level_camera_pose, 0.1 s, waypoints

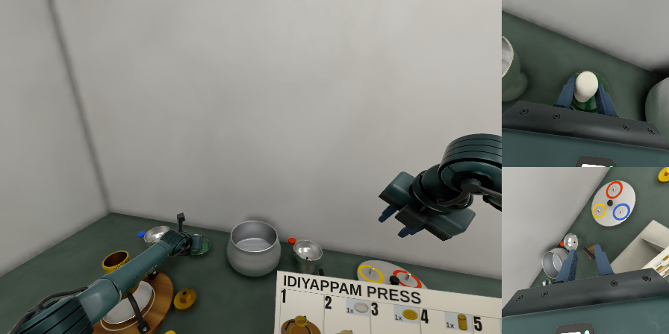R 306 249 345, 10 83 55, 62 38 -68, 32. L -228 541 635, 5 64 77, 100 0 -6, 36. Base. Camera 584, 0 33 94, 100 0 0
R577562336510583555562538432032 L443635409505564577600500494036 B500500500

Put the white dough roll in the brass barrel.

R576562336510583556563538432032 L442626407505563577600501493035
